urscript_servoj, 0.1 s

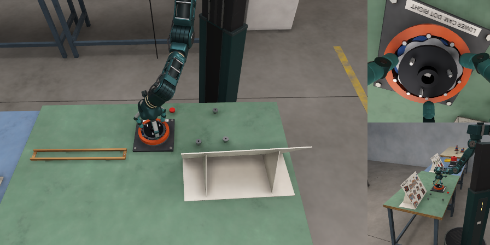R joints -35 21 64 -40 -84 -90, 463 180 864, 0 0 -100, -63 78 0, 92, tips 0 -54 152, 47 27 152, -47 27 152. Torso joints 825. Base. Camera 850 899 1859, -39 -50 -77, -76 64 -4
servoj([-0.6054, 0.3688, 1.1124, -0.6990, -1.4576, -1.5718])
rq_move(96)
set_thumb([0.000, -0.054, 0.152])
set_index([0.047, 0.027, 0.152])
set_middle([-0.047, 0.027, 0.152])
set_torso([0.825])
set_base([0.000, 0.000, 0.0000])

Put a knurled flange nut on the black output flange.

servoj([-0.6048, 0.3653, 1.1431, -0.6971, -1.4779, -1.5896])
rq_move(99)
set_thumb([0.000, -0.052, 0.152])
set_index([0.045, 0.026, 0.152])
set_middle([-0.044, 0.026, 0.152])
set_base([0.000, 0.000, 0.0001])
